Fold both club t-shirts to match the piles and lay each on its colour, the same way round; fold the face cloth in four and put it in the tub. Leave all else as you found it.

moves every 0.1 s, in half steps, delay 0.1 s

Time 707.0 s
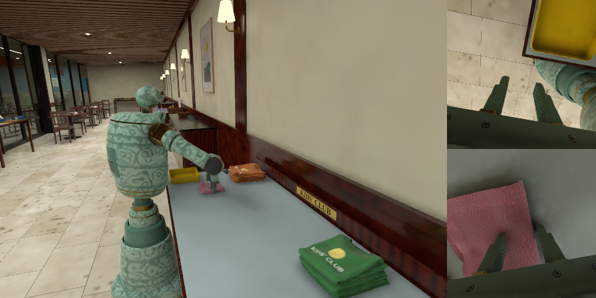C513 R481662642495598518525519405047e486595561 L384605734500600500521500402039e313558752

R500504500
hold
hold
hold
R498502501500500500500
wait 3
R500502500500500500495
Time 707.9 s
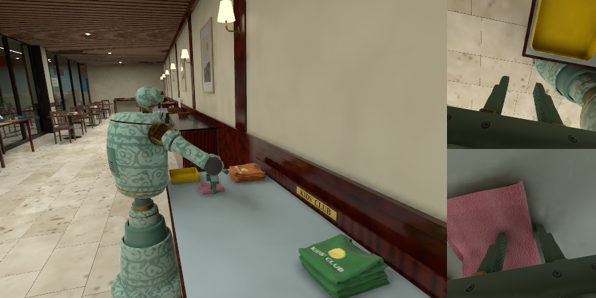C513 R480663642495598518525519405047e486595561 L384605734500600500521500402039e313558752

R498504501
R498504501500500500492
R500504503
R500504503497500500495
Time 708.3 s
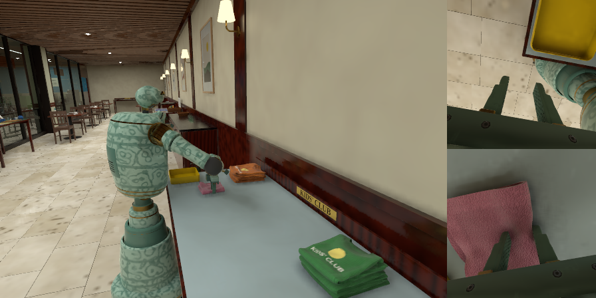C513 R480663643495598519525520405035e486595561 L384605734501600500521500402039e313558752

hold
R500504503500500500493
R498504504500500500500
R500504503498500501495
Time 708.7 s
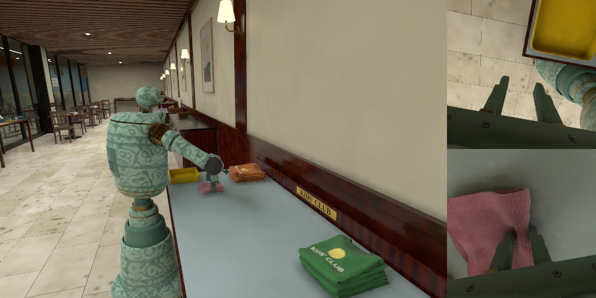C513 R480663643495598519525520405024e486595562 L384605734501600500521500402039e313558752

R498504504
R500506503499500498493
R498504504
R498504501500500500493
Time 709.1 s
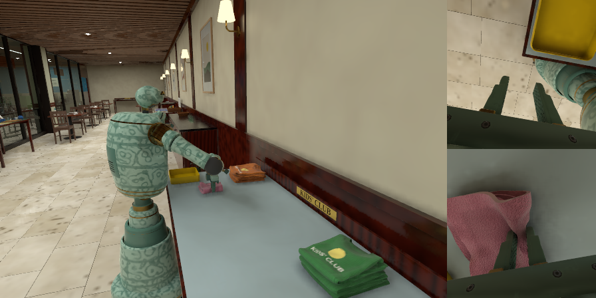C513 R480662644495598519525520405016e486596562 L384605734501600500521500402039e313558752

R500506503498500501500
R500506503
R498504504
R498504504500500500493
